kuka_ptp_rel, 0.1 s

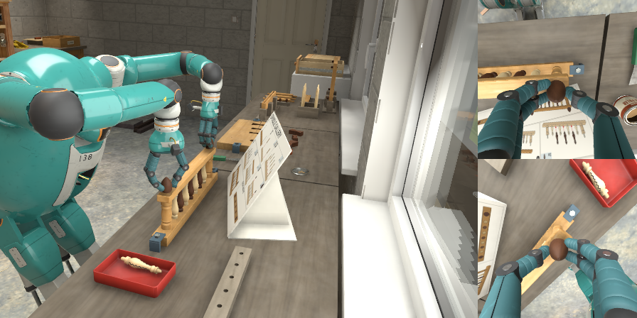R joints 104 62 -72 116 95 -88 -144, 434 -129 159, 0 0 -100, -75 -66 0, 21, tips 0 -19 145, 12 19 146, -12 19 146. L joints 89 80 -60 119 -85 90 143, 438 251 157, 0 0 -100, 13 99 0, 19, tips 0 19 145, 12 -18 146, -12 -17 146. Torso joints 421. Base. Camera 806 -1041 594, -19 92 -35, 97 22 6

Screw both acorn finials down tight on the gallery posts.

R: PTP_REL {A1 1.44, A2 0.44, A3 -1.58, A4 0.13, A5 0.57, A6 1.05, A7 12.69}
R: GRIP(5.8)
R: SET_thumb({thumb_x 0.0, thumb_y 1.8, thumb_z -0.5})
R: SET_index({index_x 0.0, index_y -1.6, index_z -0.4})
R: SET_middle({middle_x 0.0, middle_y -1.4, middle_z -0.4})
L: PTP_REL {A1 1.33, A2 0.17, A3 -1.19, A4 0.14, A5 0.16, A6 -0.06, A7 -12.55}
L: GRIP(4.4)
SET_torso({t1 -1.1})
